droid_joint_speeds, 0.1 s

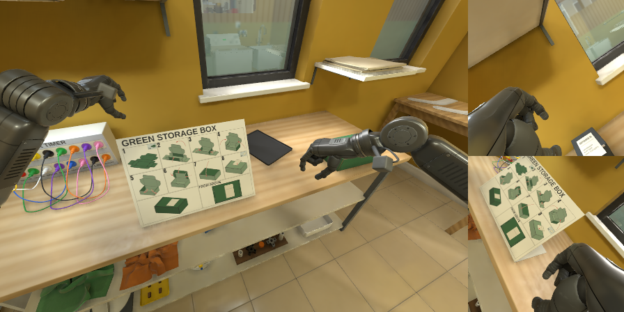R joints 68 63 -50 106 97 -63 -19, 490 -229 994, 10 14 -99, 57 81 17, 18, tips 15 24 125, 15 69 125, 6 43 74, -10 40 66, -21 39 60. L joints 66 53 -29 108 36 -73 42, 600 331 1151, 58 -2 -81, -81 -14 -57, 27, tips 15 -18 124, 15 -76 126, 6 -44 75, -10 -40 66, -21 -39 59. Torso joints 258. Base. Head 0 35. Camera 116 3 1359, 78 0 -63, 0 -100 0

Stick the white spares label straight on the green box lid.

[0.00, 0.00, 0.00, 0.01, 0.00, 0.00, 0.01, 0.81, 0.000, 0.000, 0.000, 0.000, 0.000, 0.000, 0.000, 0.000, 0.000, 0.000, 0.000, 0.000, 0.000, 0.000, 0.000, -0.01, 0.01, 0.01, 0.01, 0.01, 0.00, 0.00, 0.72, 0.000, 0.000, 0.000, 0.000, 0.000, 0.000, 0.000, 0.000, 0.000, 0.000, 0.000, 0.000, 0.000, 0.000, 0.000, 0.000, -0.007, 0.076, -0.04, 0.00, 0.00]
